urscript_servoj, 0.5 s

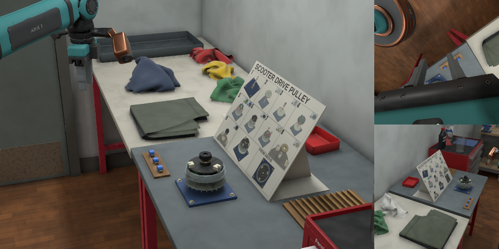R joints -25 -5 89 0 95 70, 551 229 286, 0 1 -100, 71 71 0, 45. Base. Camera -27 -1053 786, 53 74 -42, 81 -59 -1
servoj([-0.4346, -0.0819, 1.5610, 0.0085, 1.6590, 1.2205])
rq_move(151)
set_base([0.000, 0.000, 0.0000])

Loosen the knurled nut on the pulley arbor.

servoj([-0.1705, -0.0206, 1.5507, -0.0014, 1.6138, 1.6182])
set_base([0.000, 0.000, -0.0001])
